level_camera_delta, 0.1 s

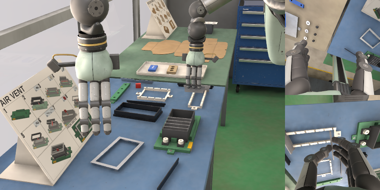R 211 582 1511, -4 99 -14, -27 -15 -95, 0, tips 0 -9 145, 23 7 147, 0 7 146, -23 7 147. L -107 354 757, 0 100 -1, -6 1 100, 126, tips 0 76 145, 23 -74 147, 0 -74 147, -23 -74 147. Base. Camera 679, -1 38 92, 100 2 0

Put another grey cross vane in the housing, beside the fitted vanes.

R483493451499500500500t500508496i500496498m500497499r500496498 L500500500500500500500 B500500500
